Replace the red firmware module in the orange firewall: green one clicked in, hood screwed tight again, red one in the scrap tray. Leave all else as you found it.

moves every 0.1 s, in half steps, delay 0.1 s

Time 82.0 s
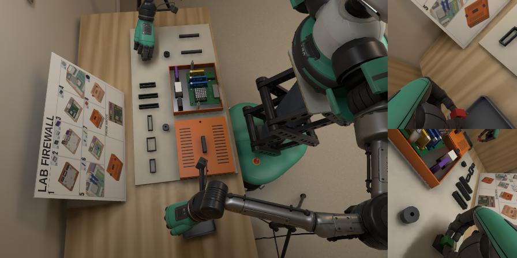C567 R460701422470595496512500401013t516535622i523563624m506563624r490540565l478539558e543635475 L502686263519597485598483513001t515464625i516442626m507455563r490457556l478459551e598620255

Rt499491502i500503501 L541518523
Rt500497501 L526532514
Rt501500500 L511544506
L504550501
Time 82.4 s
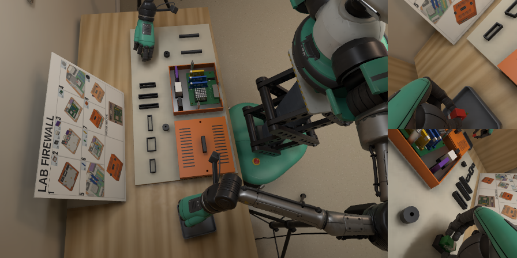C567 R460701422470595496512500401025t515526625i524566625m506566625r490540566l479539560e543635475 L509691267519597485598483513001t515464625i516442626m507455563r490457556l478459551e604622253

Rt500501500 L500548500
L500538500
L500528500
L502518500
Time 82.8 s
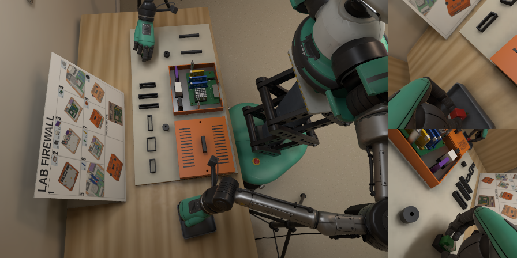C567 R460701422470595496512500401024t515527625i523566625m506566625r490540566l479539560e543635475 L509700267519597485598483513001t515464625i516442626m507455563r490457556l478459551e603623254

hold
hold
Rt500504500i500497500m500497500 Lt504476490i505524489
Rt500506500i500495500m500495500 Lt501492497i501509497
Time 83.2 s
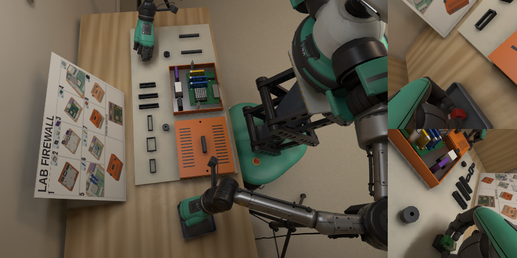C567 R460701422470595496512500401024t515527625i523566625m506566625r490540566l479539560e543635475 L509701267519597485598483513001t515464625i516442626m507455563r490457556l478459551e602624254

Ri500495500m500495500 Lt500501500i500499500
Rt500505500i500495500m500495500 Lt500501500i500499500
Rt500505500i500497500m500495500 Lt500501500i500498500
Rt500503500i500500499m500494500 Lt500502500i500498500
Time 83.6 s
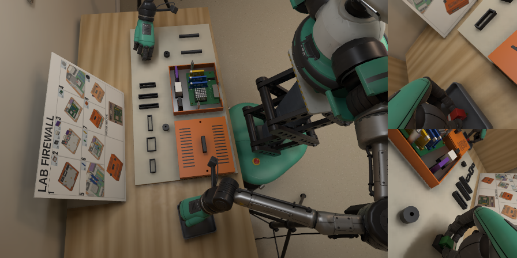C567 R460701422470595496512500401013t515533625i524561626m506561626r490540566l479539560e543635475 L509701267519597485598483513004t515467625i516440626m507455563r490457556l478459551e602624254

Rt500507497i499496498m500497498 Lt500505500i499495500m500501502r500501501l500501501
Rt502519493i499490497m500492496r500500497l500500498 Lt500510499i499490499m500499504r500500503l501502503
Rt503529487i498486496m499487493 Lt500510500m500500505r500501504l501502505
Rt503530486i498485495m499486492r500500497l501500497 Lt500506500i500494500r501503505
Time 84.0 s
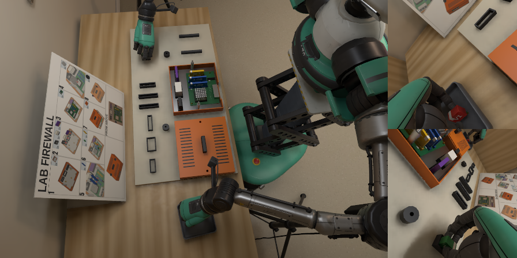C567 R460701422470595496512500401009t515535624i524559625m507559626r490540565l479539558e543635475 L509702267519597485598483513015t515474624i515433625m507455566r490458558l478460553e602624254

Rt504530486m499485492r500500497l501501497 Lm499503505r500502505
Ri497485494r500500497 Lm499501505r500501505l500500502
R500500500r500500497l500500498 L500496500m500500502
R500494500r500500497l500500498 L500486500m500500502l500500502
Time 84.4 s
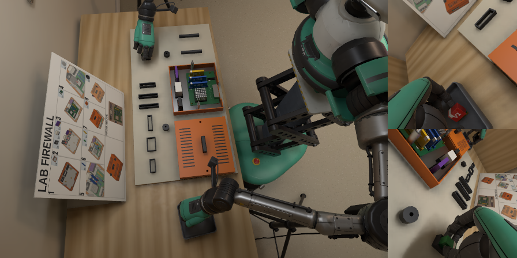C567 R460701422470595496512500401008t515536624i524559625m507559625r490540561l479540555e543635475 L509702267519597485598483513020t515478625i515428626m506457572r490460564l478461557e602624254

R500484500 L500472500m500500502r500500501
R500474500r500501497l500501498e501482506 L500454500l501500502
R500470500 L500442500e510486498
R502468500 L500448500
